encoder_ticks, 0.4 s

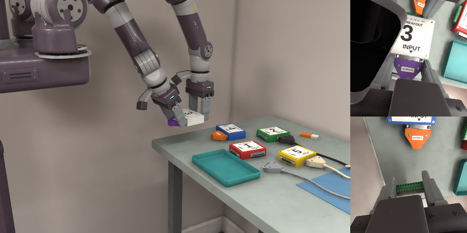R joints -10 61 15 75 0 29 6, 521 -105 94, 1 0 -100, 7 -100 0, 51. L joints -53 34 74 39 -58 29 108, 418 -127 101, 49 4 -87, 8 -100 0, 54. Torso joints 831. Camera -143 -1059 471, 49 82 -31, 86 -51 1
1929,2738,2220,2897,2049,2378,2117,51,1450,2435,2889,2487,1389,2376,3273,54,831

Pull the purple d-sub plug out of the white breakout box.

1931,2738,2217,2892,2052,2378,2113,38,1448,2439,2880,2493,1407,2379,3270,40,831
